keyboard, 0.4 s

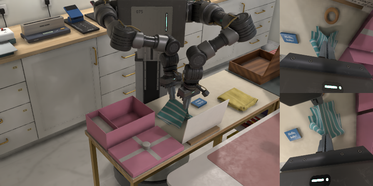R 157 943 1450, 10 99 -12, -80 1 -59, 2. L 217 944 1367, -9 99 13, -80 1 -60, 2. Base. Camera 1053, 0 54 84, 100 1 0

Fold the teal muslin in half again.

R> a6 r29 s4 L> a5 r29 s3 z3
